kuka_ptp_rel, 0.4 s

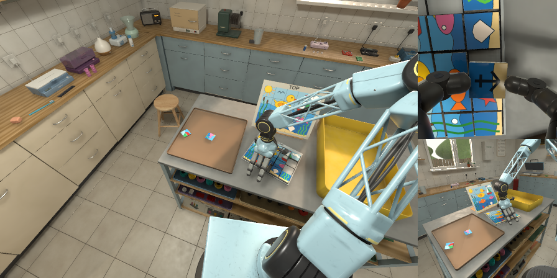R joints 39 46 52 127 -64 53 -85, 531 -26 49, -11 -21 -97, -82 57 -2, 41, tips 0 -33 158, 30 119 162, 0 32 160, -30 117 164. Torso joints 578. Base. Camera 15 214 843, 62 8 -78, 14 -99 0

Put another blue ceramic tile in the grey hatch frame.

PTP_REL {A1 -0.02, A2 0.77, A3 -1.64, A4 1.03, A5 -3.94, A6 -1.39, A7 -2.60}
GRIP(26.3)
